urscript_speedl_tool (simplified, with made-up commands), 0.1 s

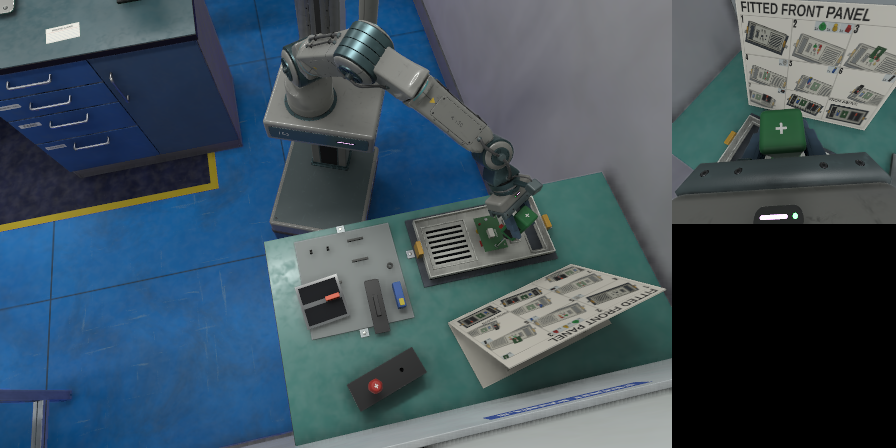R 429 964 377, 48 70 -52, -73 0 -68, 42. Base. Camera 1176, -3 93 37, 100 3 0

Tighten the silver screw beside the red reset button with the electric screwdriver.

speedl(in_tool([0.000, 0.000, 0.000, 0.00, 0.00, 0.00]), a=5)
rq_move(186)
set_base([0.000, 0.000, 0.00])
